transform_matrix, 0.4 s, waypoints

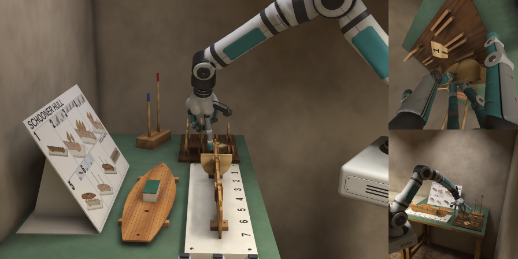R 693 66 100, 29 -35 -89, 79 61 2, 3, tips 0 -9 146, 94 -30 144, 6 8 147, -6 8 147, -100 -32 140. Base. Camera -173 1214 517, 59 -76 -28, -79 -62 1
matrix: -0.534 0.794 0.292 0.693 0.711 0.608 -0.352 0.066 -0.457 0.020 -0.889 0.100; gripper: 0.003; thumb: 0.000 -0.009 0.146; index: 0.094 -0.030 0.144; middle: 0.006 0.008 0.147; ring: -0.006 0.008 0.147; little: -0.100 -0.032 0.140
base: 0.000 0.000 0.000

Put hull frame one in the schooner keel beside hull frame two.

matrix: -0.533 0.793 0.295 0.693 0.711 0.609 -0.351 0.066 -0.458 0.022 -0.889 0.094; gripper: 0.000; thumb: 0.000 0.008 0.134; middle: -0.004 -0.006 0.137; ring: 0.005 -0.007 0.136
base: 0.000 0.001 0.000
